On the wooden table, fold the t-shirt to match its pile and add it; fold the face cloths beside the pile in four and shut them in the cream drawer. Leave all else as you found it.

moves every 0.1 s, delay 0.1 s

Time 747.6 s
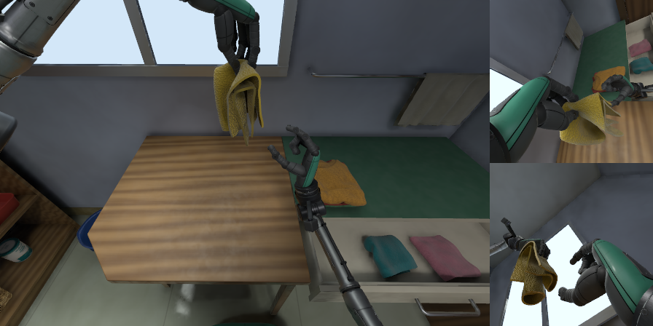C544 R525571339423449538559420512031t515515624i515579625m506544574r490540566l479539560e560606240 L500533343508600505415509448000t515456623i528444626m503442626r488449622l472448609e415532291 E500541

R507494502507508505500e498498510
R505495501505506503500e499498508
R503498500503503502500
hold
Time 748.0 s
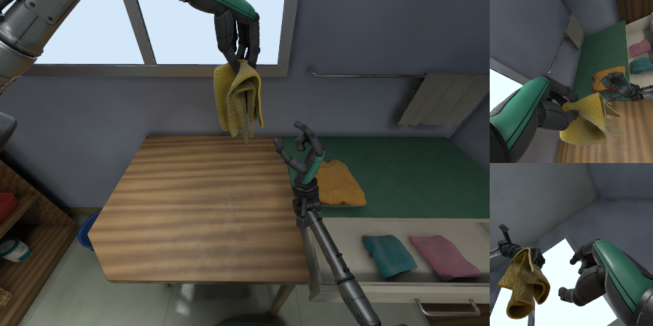C544 R528569340431441541564423498031t515515624i515579625m506544574r490540566l479539560e559605244 L500533343508600504415509448000t515456623i528444626m503442626r488449622l472448609e415532291 E500541

R500500500
hold
hold
hold
hold
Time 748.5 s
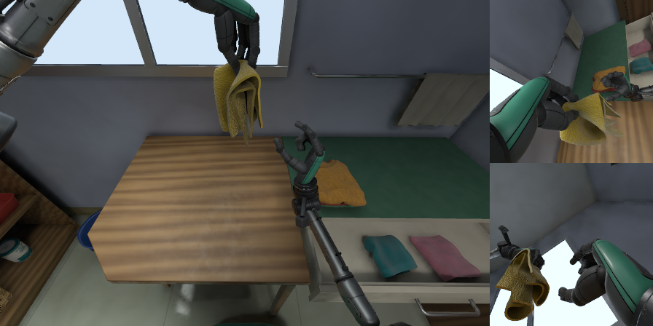C544 R528569340431440540565424497031t515515624i515579625m506544574r490540566l479539560e559605244 L500533343508600504415509448000t515456623i528444626m503442626r488449622l472448609e415532291 E500541

hold
hold
hold
R496499500500499502500i500499500
